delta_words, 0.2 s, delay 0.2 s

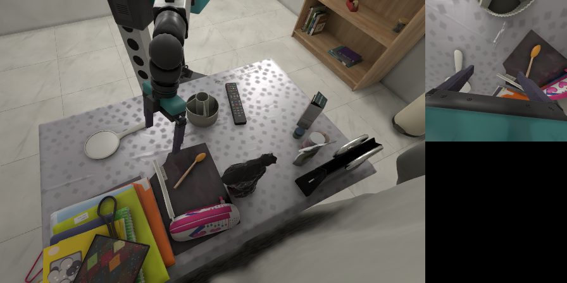R -143 535 341, -18 96 -22, 70 -3 -71, 128. Camera 608, 3 85 52, 100 -3 0

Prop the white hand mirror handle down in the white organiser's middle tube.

R left 103 up 3 away 12 tipaway 6 cw 5 tipright 6
